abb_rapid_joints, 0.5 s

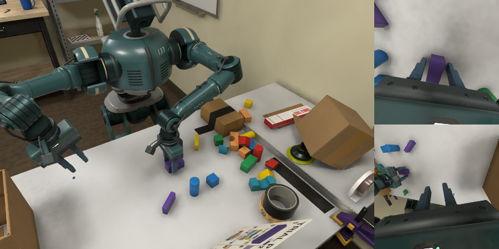R joints 108 66 -89 85 115 -104 15, 448 -362 238, -5 31 -95, 16 -94 -31, 29. L joints 96 1 -108 87 97 -73 -6, 410 -67 26, 0 -1 -100, -100 0 0, 50. Torso joints 260. Base. Camera 999 -353 744, -67 41 -63, 52 85 0
T_ROB_R: MoveAbsJ [108.3,66.4,-89.1,85.4,114.6,-104.2,15.3], vmax, fine, tool0;
T_ROB_R: g_MoveTo 29.3;
T_ROB_L: MoveAbsJ [95.8,1.4,-107.7,87.0,97.3,-72.6,-6.4], vmax, fine, tool0;
T_ROB_L: g_MoveTo 50.1;
Set_torso [259.7];
Set_base [0.0,0.0,0.0];

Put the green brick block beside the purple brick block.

T_ROB_R: MoveAbsJ [108.2,66.4,-89.2,85.5,114.6,-104.0,15.3], vmax, fine, tool0;
T_ROB_L: MoveAbsJ [100.8,13.7,-103.5,92.9,100.8,-75.6,-9.8], vmax, fine, tool0;
Set_torso [261.1];
Set_base [-0.1,0.0,0.0];
